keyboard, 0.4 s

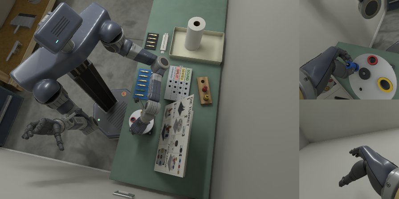R -385 654 93, 45 -50 -74, -40 -85 34, 96, tips 15 -12 123, 21 106 124, 4 106 125, -13 107 122, -28 104 102. L -137 1160 233, 1 100 1, 75 -1 66, 18, tips 17 -31 124, 23 -64 125, 6 -65 125, -10 -40 60, -21 -40 55. Base. Camera 1271, -6 94 34, 100 6 0

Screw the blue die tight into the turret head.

L> s1 e47 x15 thumb -2 5 1 index 0 -1 1 middle 0 -1 0 ring 0 0 -1 little -1 -1 -3
